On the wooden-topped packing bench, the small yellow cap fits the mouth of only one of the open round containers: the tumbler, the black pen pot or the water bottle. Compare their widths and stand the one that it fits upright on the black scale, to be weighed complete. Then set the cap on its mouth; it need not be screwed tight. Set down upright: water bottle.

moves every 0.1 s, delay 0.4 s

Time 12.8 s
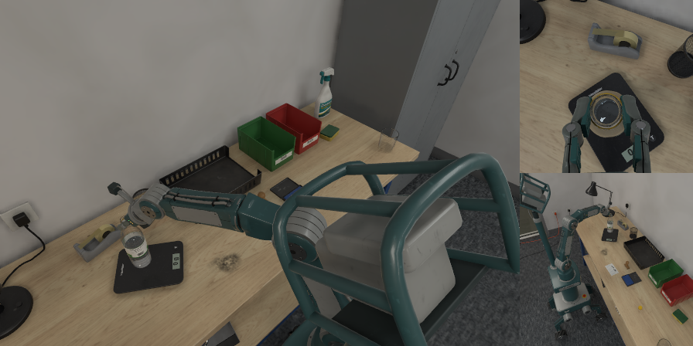C543 R405687402434571526537500593026

R502505500
R502502500
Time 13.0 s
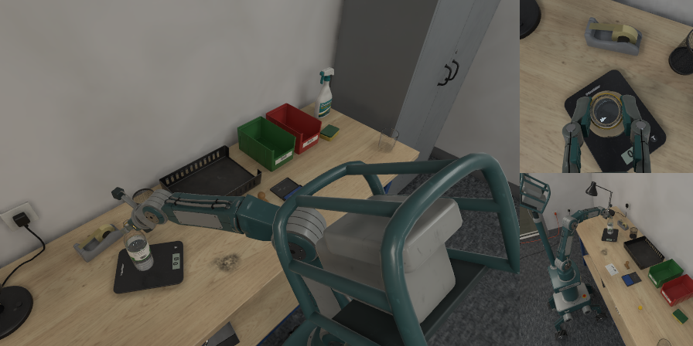C543 R405692402434571527538500592026

hold
hold
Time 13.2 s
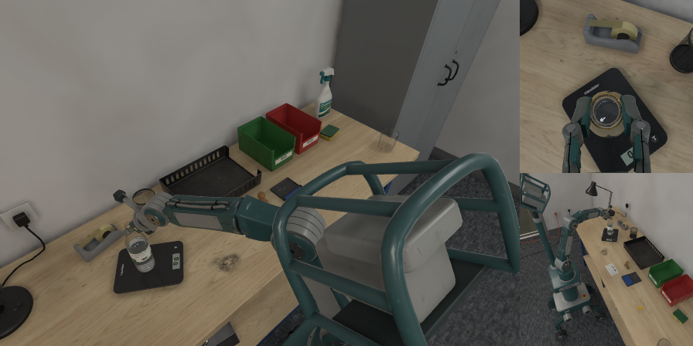C543 R406694402434571527538500592026

R501500500500501499530
hold
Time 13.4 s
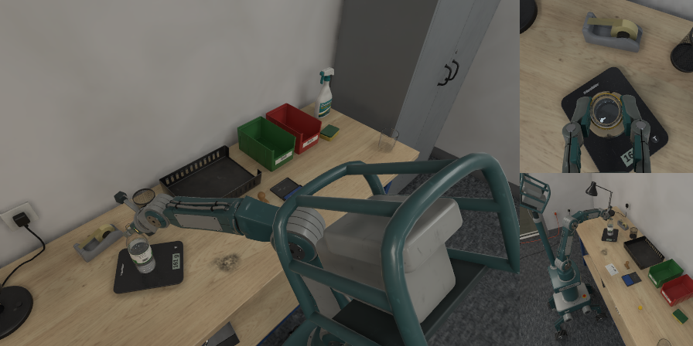C543 R406695402434570527538500592026

R502500500500500500500
R502498500
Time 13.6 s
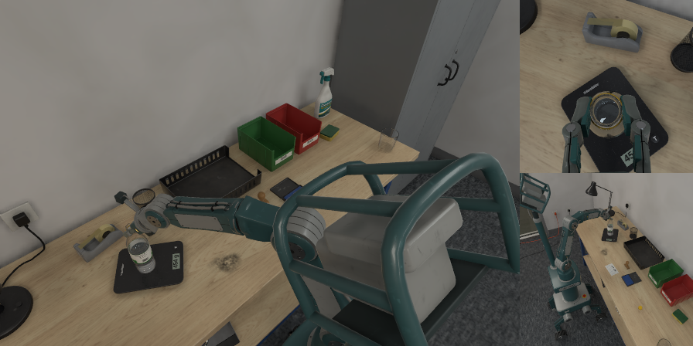C543 R406695402434570527538500592026

hold
hold
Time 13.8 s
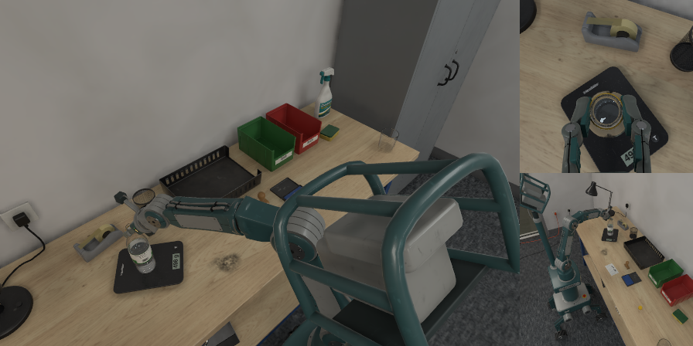C543 R406695402435571527539500592030

hold
hold
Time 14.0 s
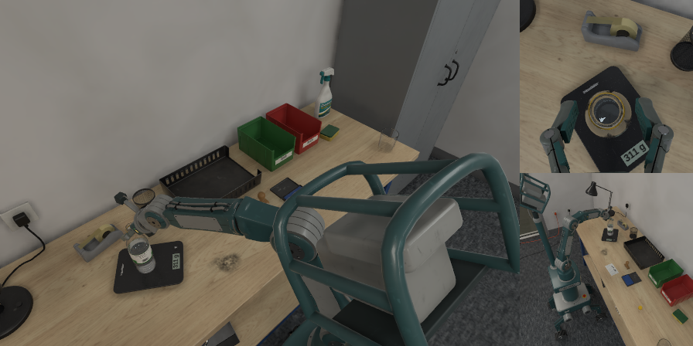C543 R406695402435571527539500592056

hold
hold
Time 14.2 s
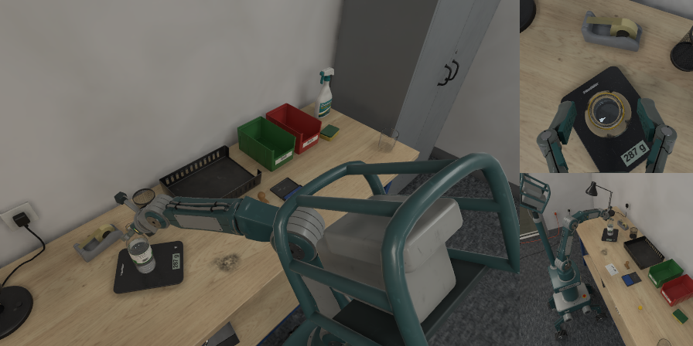C543 R406695402435571527539500592056

R501498499
hold
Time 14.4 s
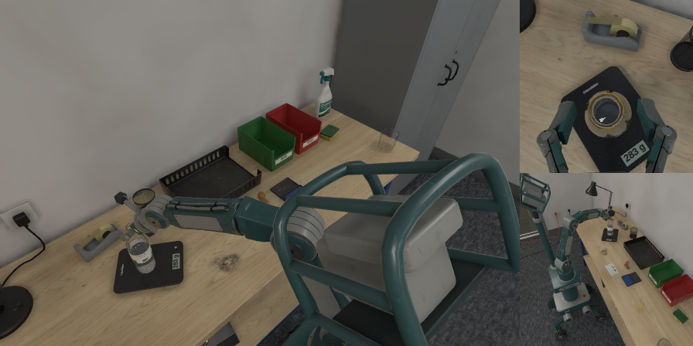C543 R406695402435571527539500592056

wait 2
R509493497
R517487494
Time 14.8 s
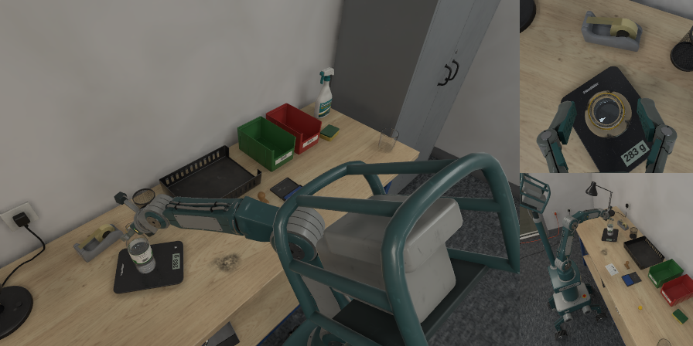C543 R406695402435571527539500592056

R527479490
R536475489
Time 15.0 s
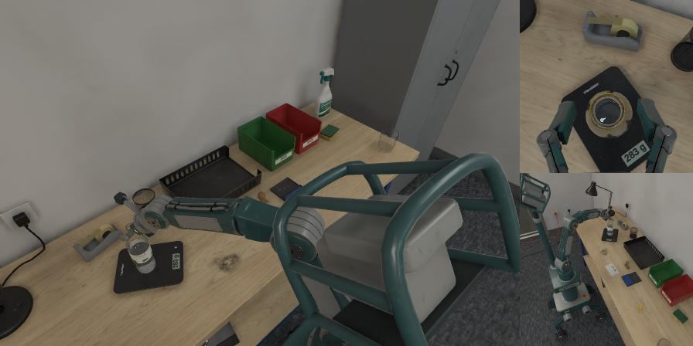C543 R406695402435571527539500592056

R544477495499502499500
R549485505499505498500
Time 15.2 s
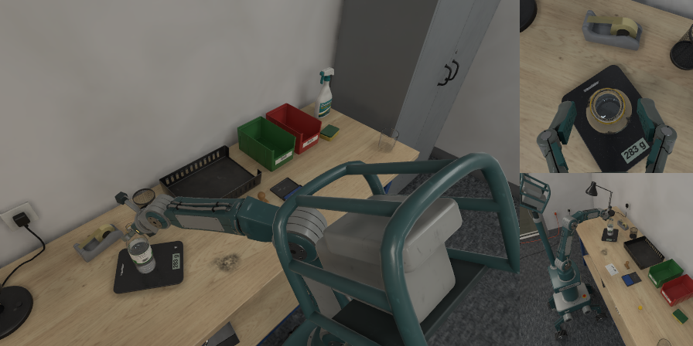C543 R408694401435571527539500592056

R550495518499507498500
R548503527499509497500
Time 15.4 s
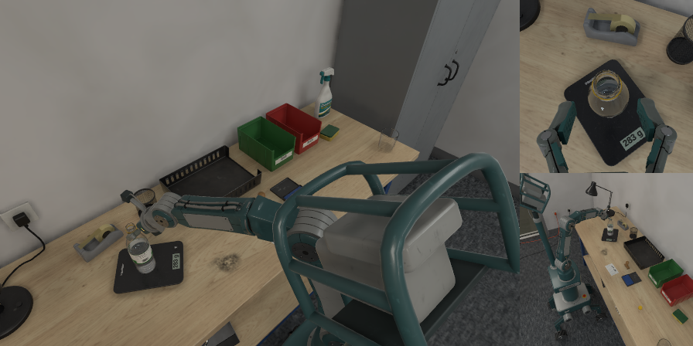C543 R414689399435571527539500592056

R546507531498511497500
R546508532498511497500
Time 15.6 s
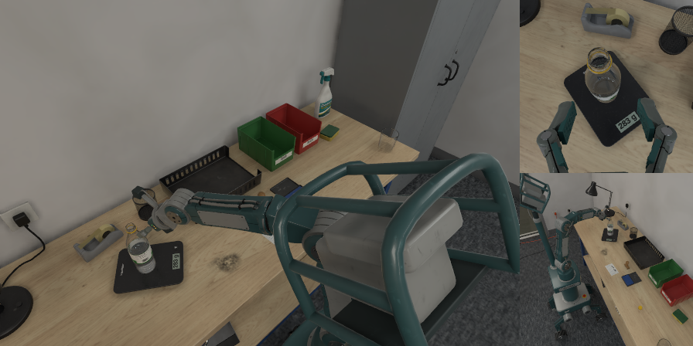C543 R424685398436571528541500591056

R547508532498511497500
R547507532498512497500
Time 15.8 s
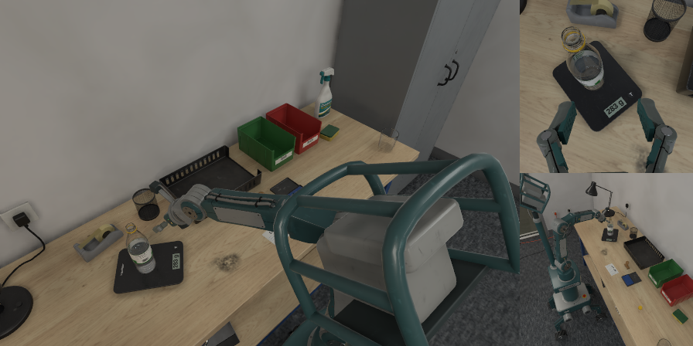C543 R434685403438572531546500589056

R547507533499513497500
R546508532499513497500
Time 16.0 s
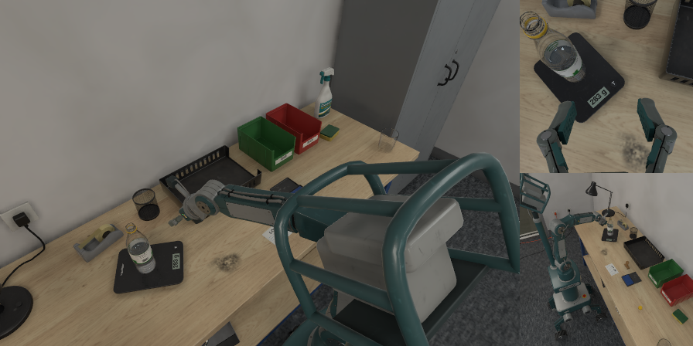C543 R444687409443574535553501585056

R547508532498513497500
R547507532498513497500
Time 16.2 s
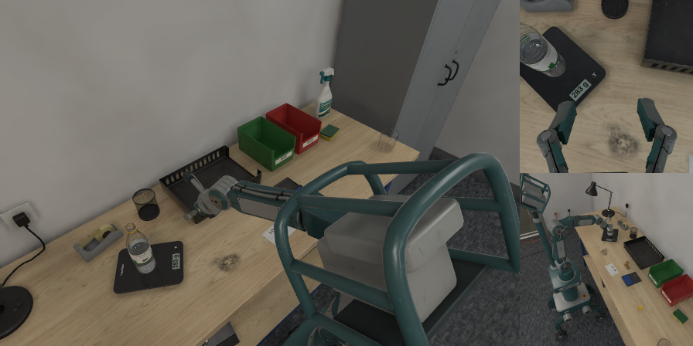C543 R454689416447576538560501580056

R547507533498514497500
R547508533497514498500
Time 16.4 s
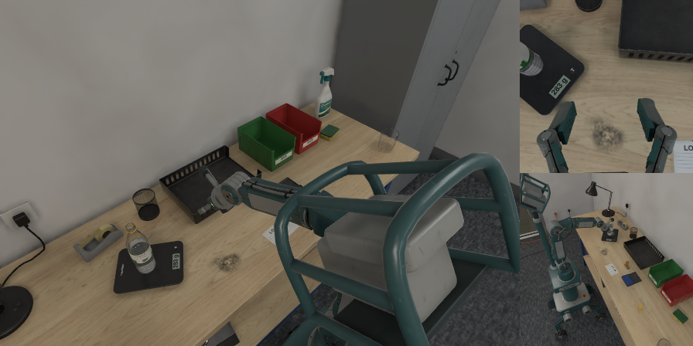C543 R464690423452577543567500574056

R547508532497513498500
R547508532498513498500
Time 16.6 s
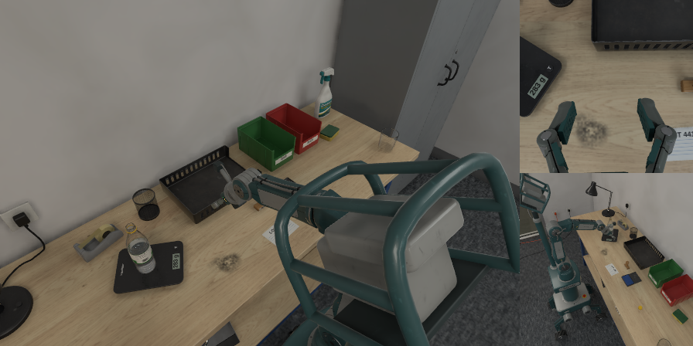C543 R474692430458579545574500568056

R547508532498514498500
R547507532498514498500
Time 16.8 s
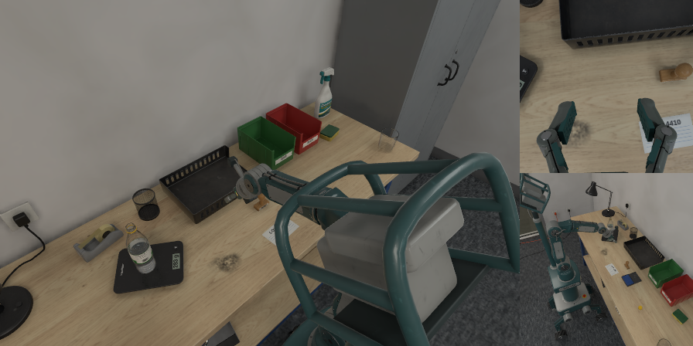C543 R484694437464580548580500560056

R546507532497513498500
R547508532497513498500
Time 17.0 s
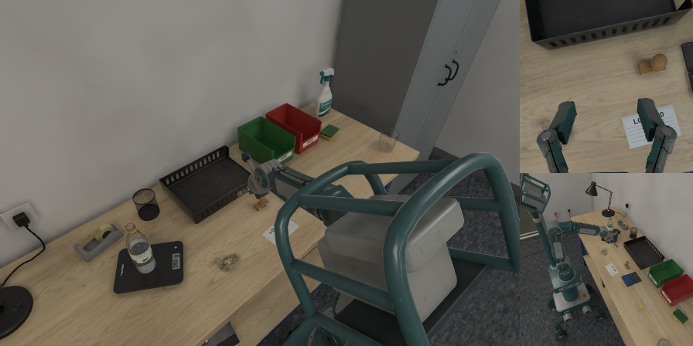C543 R494696443469582549585501552056

R547508532497513498500
R547507532498513499500
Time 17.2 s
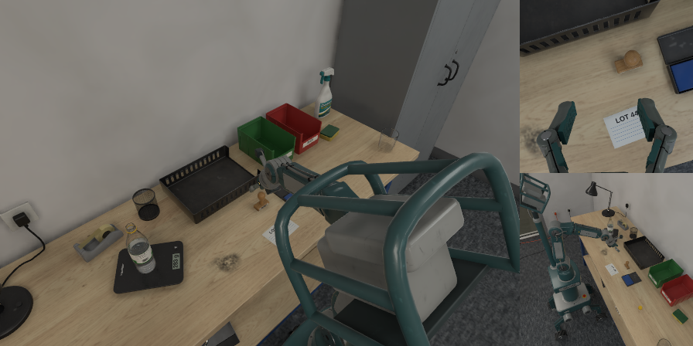C543 R504698450475583550590501543056

R546508532498512499500
R546508532497511499500
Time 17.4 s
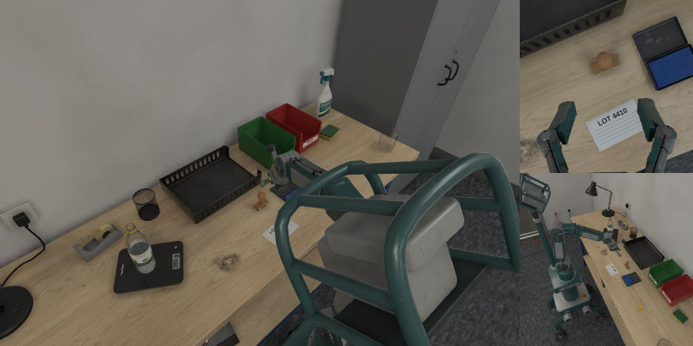C543 R514700457481584550594501535056

R547508531497511499500
R547508531497511499500
